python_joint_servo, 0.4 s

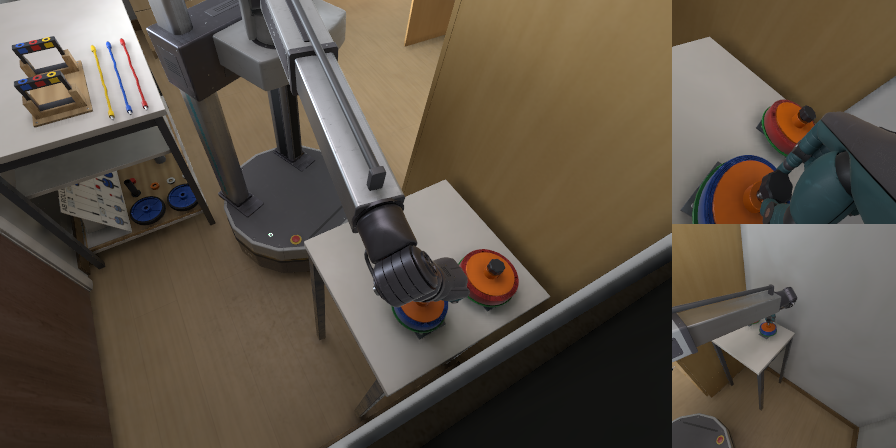R joints 32 87 322 37 -92 -98, 759 -318 887, 0 0 -100, 41 91 0, 9, tips 15 24 122, 15 64 122, 7 32 70, -8 28 65, -17 31 57. Torso joints 635. Base. Camera 775 -644 1528, -33 43 -84, 77 64 2
arm.servo_j([0.561, 1.511, 0.322, 0.639, -1.608, -1.715])
arm.gripper.move(0.009)
arm.move_thumb(0.015, 0.024, 0.122)
arm.move_index(0.015, 0.064, 0.122)
arm.move_middle(0.007, 0.032, 0.070)
arm.move_ring(-0.008, 0.028, 0.065)
arm.move_little(-0.017, 0.031, 0.057)
torso.move(0.635)
base.move(0.000, 0.000, 0.000)

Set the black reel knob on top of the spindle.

arm.servo_j([0.561, 1.497, 0.322, 0.638, -1.598, -1.723])
arm.gripper.move(0.000)
arm.move_thumb(0.017, 0.047, 0.115)
arm.move_index(0.019, 0.043, 0.117)
arm.move_ring(-0.008, 0.028, 0.063)
arm.move_little(-0.016, 0.031, 0.058)
